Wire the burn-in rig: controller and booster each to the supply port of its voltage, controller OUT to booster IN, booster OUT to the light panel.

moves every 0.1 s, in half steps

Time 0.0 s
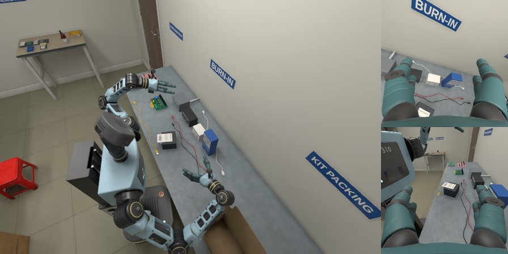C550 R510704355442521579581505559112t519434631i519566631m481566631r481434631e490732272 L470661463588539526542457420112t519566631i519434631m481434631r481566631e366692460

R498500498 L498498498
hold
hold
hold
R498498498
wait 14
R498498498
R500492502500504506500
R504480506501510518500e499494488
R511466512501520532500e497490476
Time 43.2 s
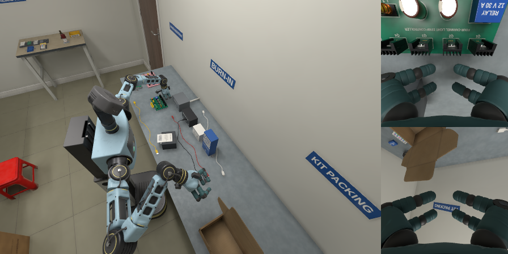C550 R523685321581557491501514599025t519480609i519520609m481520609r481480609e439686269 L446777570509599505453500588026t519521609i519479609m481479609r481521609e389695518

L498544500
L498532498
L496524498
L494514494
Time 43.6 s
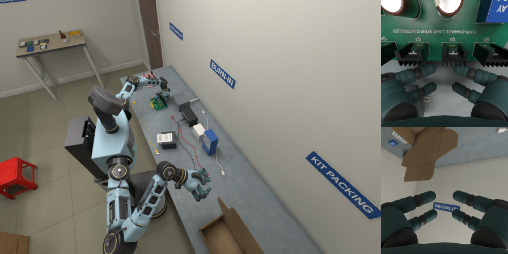C550 R523685321581557491501514599025t519480609i519520609m481520609r481480609e439686269 L446784570509599505453500588026t519521609i519479609m481479609r481521609e392697518

L490506492
L486500491
L486498491
L486498493
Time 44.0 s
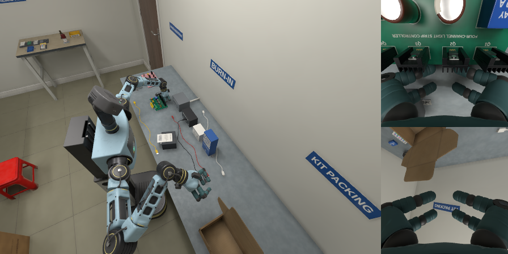C550 R524685321581557491501514599025t519480609i519520609m481520609r481480609e439686269 L445784569509599505453500588026t519521609i519479609m481479609r481521609e390697518

hold
Li500500501
hold
Lt500499500
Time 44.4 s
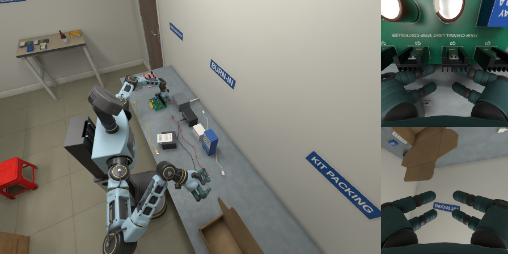C550 R523685321581557491501514599025t519480609i519520609m481520609r481480609e439686269 L444784569509599505453500588026t519521609i519479609m481479609r481521609e389696518

hold
L496498496
L490498492
L483498489t500501500
L475498487i500500499
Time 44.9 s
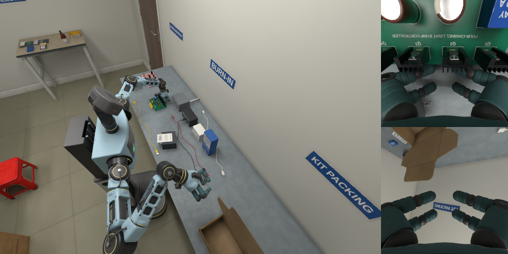C550 R524685321581558491501514599025t519480609i519520609m481520609r481480609e439686269 L443784568509599505453500588025t519520609i519479610m481479609r481521609e388696518

L473498485
L473498487
L481498489
L488500493
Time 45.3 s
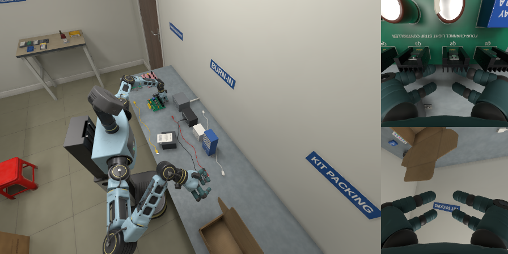C550 R523685321581557491501514599025t519480609i519520609m481520609r481480609e439686269 L439784566509599505453500588026t519521609i519479609m481479609r481521609e383695518

L496498496
L502494500
L508482504
L510468506
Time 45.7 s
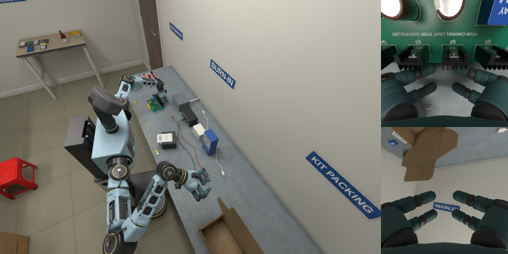C550 R523685321581557491501514599025t519480609i519520609m481520609r481480609e439686269 L439784566509599505453500588026t519521609i519479609m481479609r481521609e383695517

L510450506
L508436504
L504438500
L500458500
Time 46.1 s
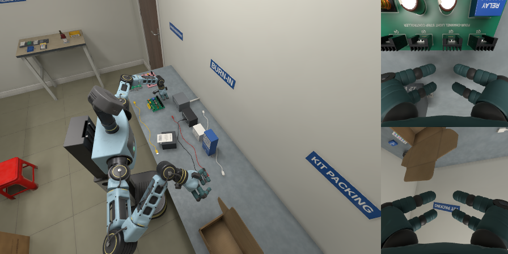C550 R524685321581557491501514599025t519480609i519520609m481520609r481480609e439686269 L441775567509599505453500588026t519521609i519479609m481479609r481521609e381693517

hold
hold
hold
hold
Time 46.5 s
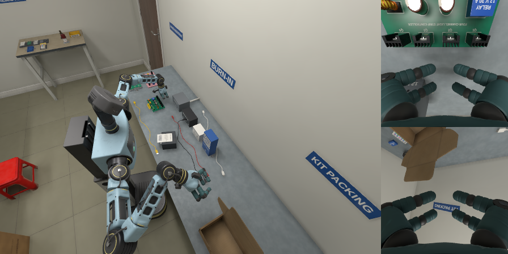C550 R524685321581557491501514599025t519480609i519520609m481520609r481480609e439686269 L441773567509599505453500588026t519521609i519479609m481479609r481521609e381693517

L500476496
L502456490502498500500
L514440459510482494500
L527438427517462485500
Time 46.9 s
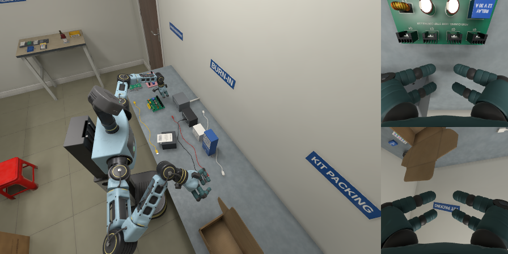C550 R524685321581557491501514599025t519480609i519520609m481520609r481480609e439686269 L442767564510599508449498586026t519521609i519479609m481479609r481521609e378692517

L536452404525444475500
L539470396528434467500
L543486394524428459500
L545496396518424455500
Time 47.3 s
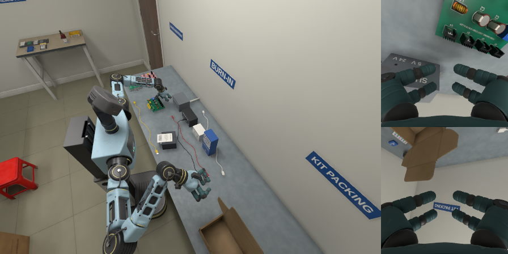C550 R523685320581557491501514599025t519480609i519520609m481520609r481480609e439686269 L448762549520594529422498562026t519521609i519479609m481479609r481521609e367689514

L545498396506422456500
L543498398492420460500
L543498400479420469500
L541496402467420478500
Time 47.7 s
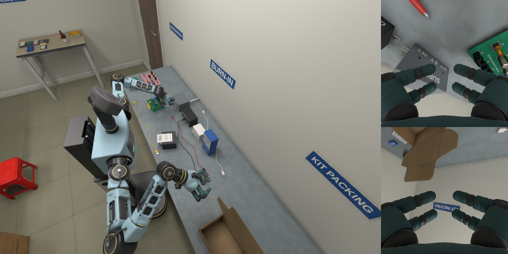C550 R524685321581557491501514599025t519480609i519520609m481520609r481480609e439686269 L456762533524590535404517523026t519521609i519479609m481479609r481521609e368690514

L540496404457422490500
L538496406450426500500
L538502406447430513500
L536512408445434521500
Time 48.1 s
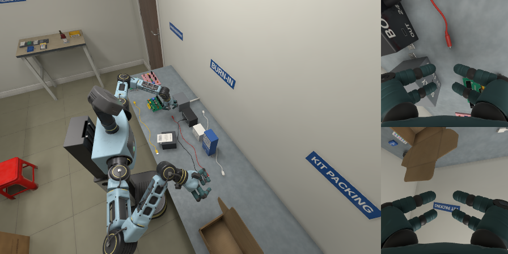C550 R523685321581557491501514599025t519480609i519520609m481520609r481480609e439686269 L462762518512598518404516477026t519521609i519479609m481479609r481521609e379692517

L534534416453444520500
L527554429465458518500
L516560451480474511500e556514501
L507552474e536506500
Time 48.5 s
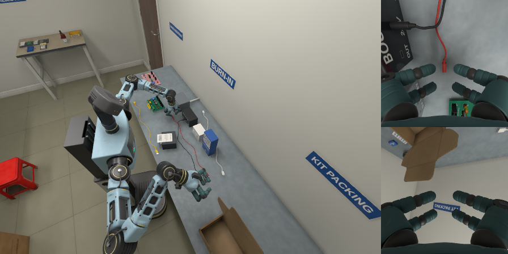C550 R524686321581558491501514599025t519480609i519520609m481520609r481480609e439686269 L466770507500600501411501454026t519521609i519479609m481479609r481521609e392695518

L502534490
L500516496498498500500
L498506500
hold
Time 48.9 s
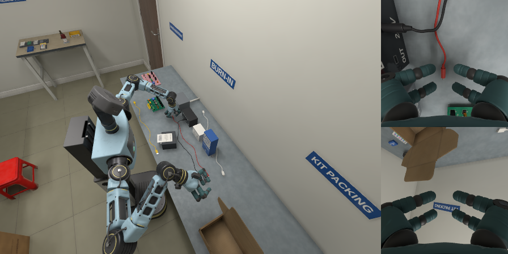C550 R523685321581557491501514599025t519480609i519520609m481520609r481480609e439686269 L466773506500600500412500453026t519521609i519479609m481479609r481521609e394695518

hold
hold
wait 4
L500508500
L500520500500502500500
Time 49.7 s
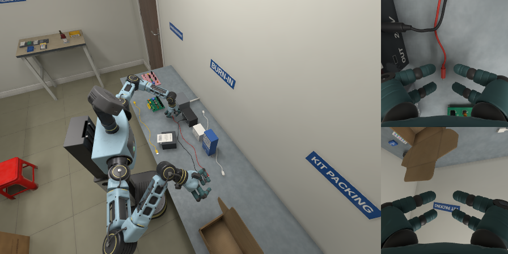C550 R524685321581557491501514599025t519480609i519520609m481520609r481480609e439686269 L466773506500600500412500453026t519521609i519479609m481479609r481521609e394695518

L502536498
L504550498
L504556498500502500500
L502554498
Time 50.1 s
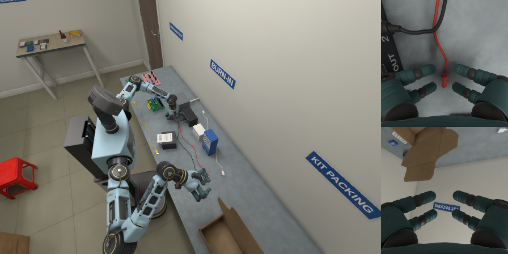C550 R524685321581558491501514599025t519480609i519520609m481520609r481480609e439686269 L467781506499600500411499454026t519521609i519479609m481479609r481521609e397697518

L500544498
L498530498
hold
L498506500
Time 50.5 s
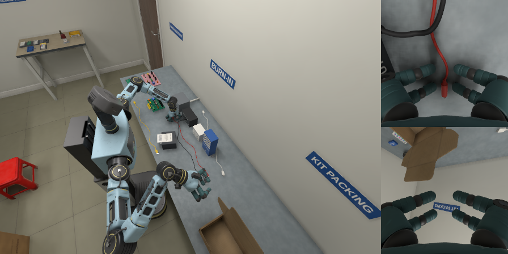C550 R523685320581557491501514599025t519480609i519520609m481520609r481480609e439686269 L467786506500600500411500454026t519521609i519479609m481479609r481521609e399698517

L498506500
Lt500500501i500500501m500501501
hold
Lr500500501
Lt500495501i500504501m500505501r500496501
hold
Lt500495500i500505500m500505500r500495500
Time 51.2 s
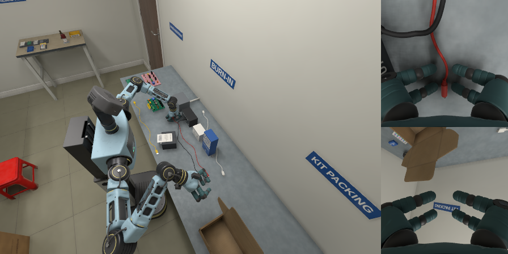C550 R523686320581557491501514599025t519480609i519520609m481520609r481480609e439686269 L467786506500600500411500454022t519519609i519481609m481481609r481519609e399698517

Lt500495500i500505500m500505500r500495500
Lt500495500i500505500m500505500r500495500
Li500504501r500496501
Lt500496501i500504501m500504501r500496501
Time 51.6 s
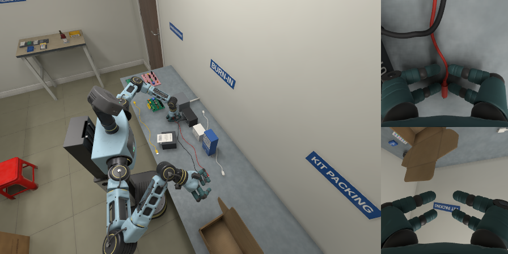C550 R523686320581557491501514599025t519480609i519520609m481520609r481480609e439686269 L467786506500600500411500454009t519512608i519487608m481488608r481513608e399698517

Lt500496501i500504501m500499501r500501501
Lt500496501i500504501
Lt500495500i500505500
Lt500495501i500505501
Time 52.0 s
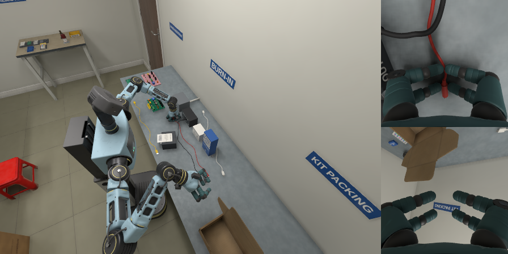C550 R523686320581557491501514599025t519480609i519520609m481520609r481480609e439686269 L467786506500600500411500454000t519507609i519491609m481488608r481513608e399698517

hold
Lt500501500i500503500
Lt500498498i500504497m500505498r500495498
Lt500495496i500508494m500509495r500491495
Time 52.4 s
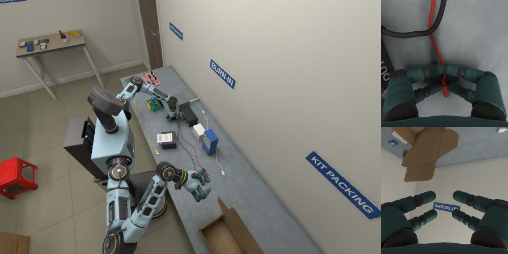C550 R524686320581557491501514599025t519480609i519520609m481520609r481480609e439686269 L467786506500600500411500454000t519507609i519492609m481487609r481513609e399698517

Lt500492495i500510492m500511493r500489493
hold
hold
L498500500t500494496
L498494500
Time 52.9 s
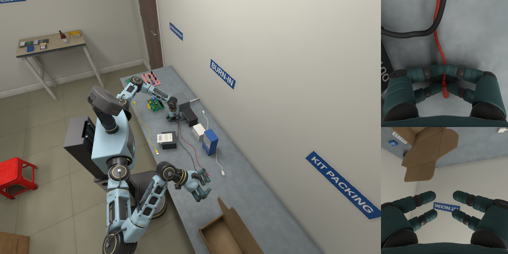C550 R523686320581557491501514599025t519480609i519520609m481520609r481480609e439686269 L467786506500600500411500454000t519505608i519493608m481489608r481511608e399698517

L498486500
L498474500
L498462500
L498448498
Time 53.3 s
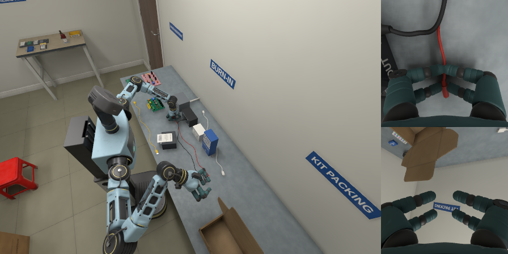C550 R524685321581557491501514599025t519480609i519520609m481520609r481480609e439686269 L467783506500600500411500454000t519505608i519493608m481489608r481511608e398697518

L498442498
L498442500
L498456500
L498474500
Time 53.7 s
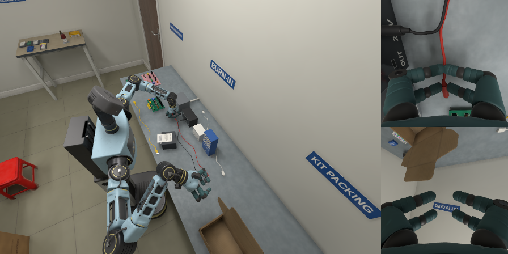C550 R524685321581557491501514599025t519480609i519520609m481520609r481480609e439686269 L467774506500600500411500454000t519505608i519493608m481489608r481511608e395695518

hold
hold
hold
hold
L496478502
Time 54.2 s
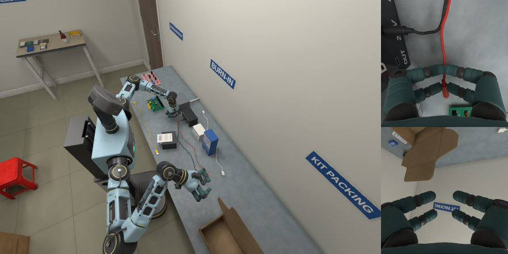C550 R524685321581557491501514599025t519480609i519520609m481520609r481480609e439686269 L467773506500600500411500454000t519505608i519493608m481489608r481511608e395695518

L492458506502504498500
L479446527506522496500
L462448548512542491500
L453462560520562489500
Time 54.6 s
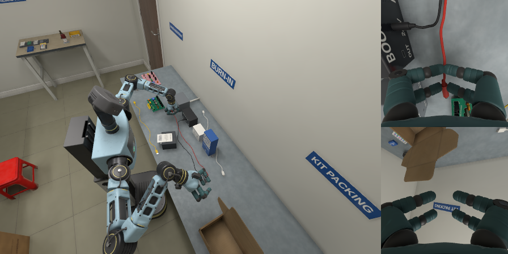C550 R524686320581558491501514599025t519480609i519520609m481520609r481480609e439686269 L465766509502600502407503463000t519505608i519493608m481489608r481511608e389693518

L449478562524574489500
L451490560524580493500
L453496558524582497500
L455498556520584501500
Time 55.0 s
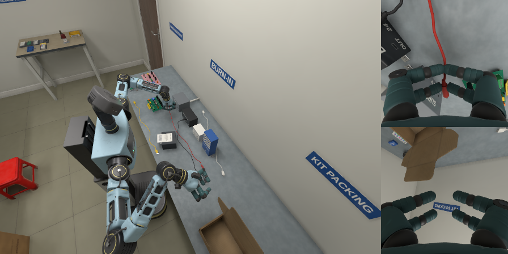C550 R523685321581557491501514599025t519480609i519520609m481520609r481480609e439686269 L457763519511599512401510505000t519505608i519493608m481489608r481511608e377691517

L455500556518586505500e447496488
L455502558513586511500e457498490
L455504560509586516500e470500491
L459506562503584520500e486498497
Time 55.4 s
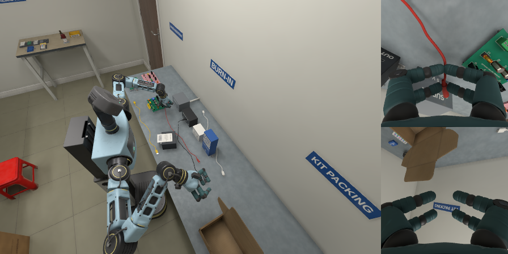C550 R523685321581558491501514599025t519480609i519520609m481520609r481480609e439687269 L450764529513598514414504550000t519505608i519493608m481489608r481511608e369691514

L463510564497584520500e500500502
L469518568491584522500e518504505
L475526569487582523500
L493544564487570519500
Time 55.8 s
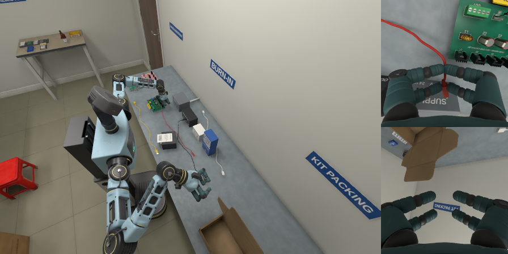C550 R523685321581557491501514599025t519480609i519520609m481520609r481480609e439686269 L445767539506600506445498584000t519505608i519493608m481489608r481511608e371691515

L509558554489554515500
L518558539494534508500
L519548523
L513528511
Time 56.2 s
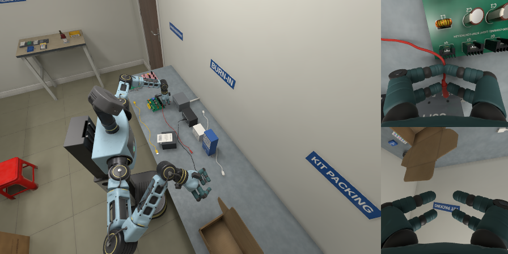C550 R524685321581558491501514599025t519480609i519520609m481520609r481480609e439686269 L447775547500600500467500594000t519505608i519493608m481489608r481511608e381693517

hold
hold
hold
hold
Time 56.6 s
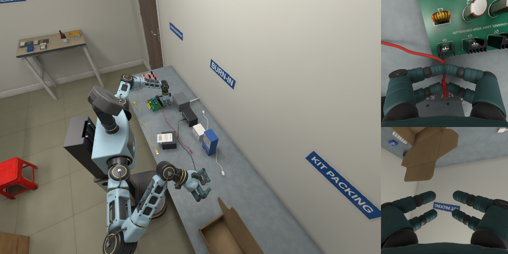C550 R523685321581557491501514599025t519480609i519520609m481520609r481480609e439686269 L448777547500600500467500595000t519505608i519493608m481489608r481511608e383694518

L506502504t500493495i500511492m500510493r500490493
L512502505t500492493i500513490m500512491r500488491
L518502509
L518500507
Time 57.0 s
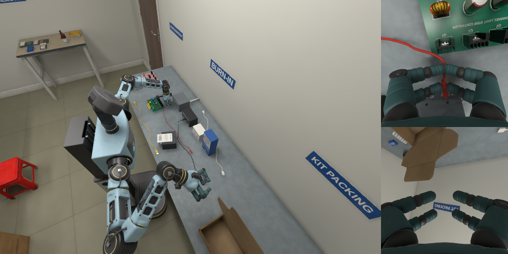C550 R523685321581557491501514599025t519480609i519520609m481520609r481480609e439686269 L450778549500600500467500595000t519505608i519493608m481489608r481511608e385694518

L514498507
L510498506
L508498506
L508498504
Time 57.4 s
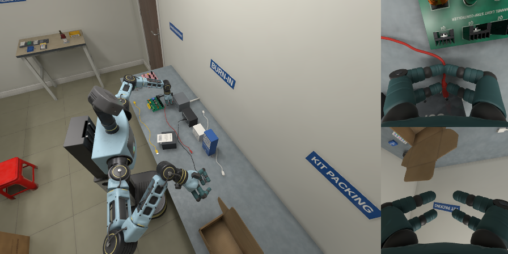C550 R523685321581557491501514599025t519480609i519520609m481520609r481480609e439686269 L452778550500600500467500594000t519505608i519493608m481489608r481511608e387695518

L508498504
L510498504
L510498504
L510498504
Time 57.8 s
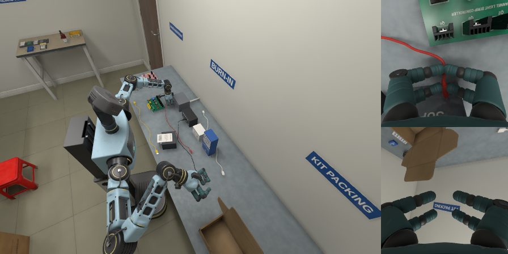C550 R523685321581557491501514599025t519480609i519520609m481520609r481480609e439686269 L453777550500600500467500595000t519505608i519493608m481489608r481511608e389695518

L510498504
L510498504
hold
hold
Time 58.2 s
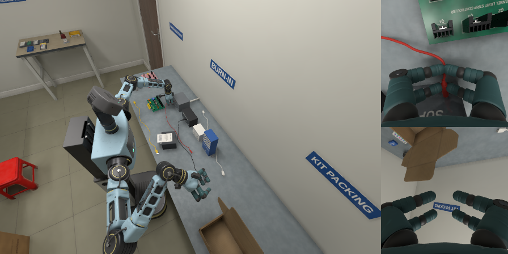C550 R523685320581557491501514599025t519480609i519520609m481520609r481480609e439687269 L454777551500600500467500594000t519505608i519493608m481489608r481511608e390695518

hold
L508500502
L510498502
hold
L510498502
